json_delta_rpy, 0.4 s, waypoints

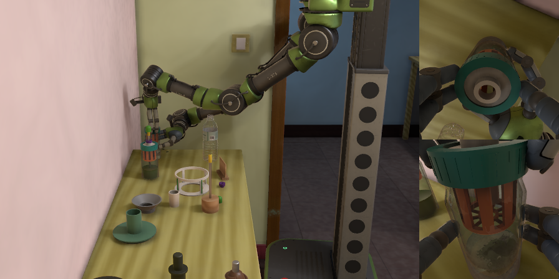R 721 16 63, 61 76 -21, 78 -63 0, 59, tips 0 -38 145, 12 38 146, -12 38 146. L 725 18 137, -2 3 -100, 38 -92 -3, 56, tips 0 36 145, 12 -37 146, -12 -37 146. Camera 205 2053 823, 13 -93 -33, -99 -14 0

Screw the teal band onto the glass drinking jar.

{"right": {"position": {"x": -0.3, "y": -0.2, "z": -0.2}, "rotation": {"roll": 0.0, "pitch": 0.0, "yaw": 0.6}, "grip": 0.34, "thumb": {"thumb_x": 0.0, "thumb_y": 33.6, "thumb_z": -10.4}, "index": {"index_x": 0.0, "index_y": -27.5, "index_z": -6.2}, "middle": {"middle_x": 0.0, "middle_y": -28.0, "middle_z": -6.3}}, "left": {"position": {"x": -0.5, "y": -0.6, "z": -0.1}, "rotation": {"roll": -0.1, "pitch": 0.0, "yaw": -27.5}, "grip": 0.32, "thumb": {"thumb_x": 0.0, "thumb_y": -32.9, "thumb_z": -10.7}, "index": {"index_x": 0.0, "index_y": 27.2, "index_z": -6.4}, "middle": {"middle_x": 0.0, "middle_y": 28.5, "middle_z": -7.0}}}
